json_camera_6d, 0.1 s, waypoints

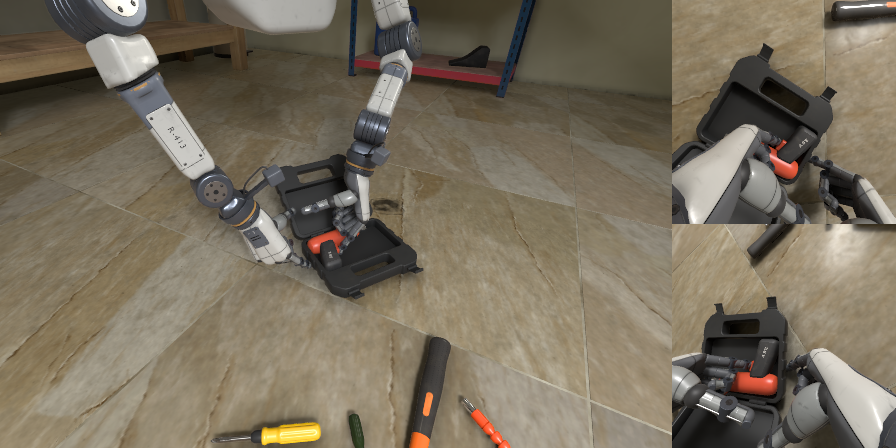R -75 32 719, 42 -1 91, 28 95 -12, 70, tips 15 -12 123, 15 102 125, 6 44 75, -10 40 66, -22 39 59. L -24 14 718, -80 59 11, -58 -70 -41, 72, tips 15 12 123, 15 -106 124, 6 -44 74, -10 -40 66, -21 -39 60. Camera 490, 2 -82 -57
{"right": {"position": [-0.075, 0.032, 0.719], "rotation": [0.862, -0.309, -0.401, 0.283, 0.951, -0.123], "gripper": 0.070, "thumb": [0.015, -0.012, 0.123], "index": [0.015, 0.102, 0.125], "middle": [0.006, 0.044, 0.075], "ring": [-0.010, 0.040, 0.066], "little": [-0.022, 0.039, 0.059]}, "left": {"position": [-0.024, 0.014, 0.718], "rotation": [0.161, 0.392, -0.906, -0.582, -0.704, -0.407], "gripper": 0.072, "thumb": [0.015, 0.012, 0.123], "index": [0.015, -0.106, 0.124], "middle": [0.006, -0.044, 0.074], "ring": [-0.010, -0.040, 0.066], "little": [-0.021, -0.039, 0.060]}}

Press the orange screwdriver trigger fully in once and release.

{"right": {"position": [-0.059, 0.021, 0.727], "rotation": [0.841, -0.349, -0.413, 0.343, 0.935, -0.091], "gripper": 0.056, "thumb": [0.015, -0.013, 0.123], "index": [0.026, 0.091, 0.128], "middle": [0.006, 0.043, 0.074], "ring": [-0.010, 0.040, 0.066], "little": [-0.022, 0.039, 0.059]}, "left": {"position": [-0.042, 0.013, 0.708], "rotation": [0.148, 0.368, -0.918, -0.537, -0.750, -0.387], "gripper": 0.058, "thumb": [0.015, 0.012, 0.123], "index": [0.020, -0.075, 0.129], "middle": [0.006, -0.044, 0.074], "ring": [-0.010, -0.040, 0.066], "little": [-0.021, -0.039, 0.059]}}
